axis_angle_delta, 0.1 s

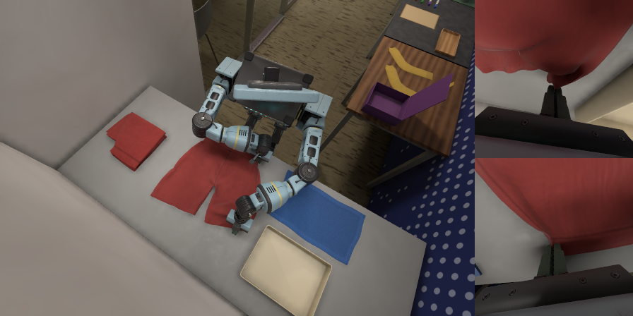R 343 90 795, -1 0 -100, 2 -100 0, 3. L 753 145 830, 42 0 -91, 1 100 1, 2. Base. Camera 871 171 1907, -40 -16 -90, -45 89 4

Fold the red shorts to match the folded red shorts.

right position: 0.0 -0.1 -0.3; rotation: -0.67 0.74 -0.07 0.1; gripper: 0.4
left position: 0.6 0.2 0.1; rotation: 0.15 -0.99 0.01 1.1; gripper: 0.3
base: 0.0 0.0 0.0
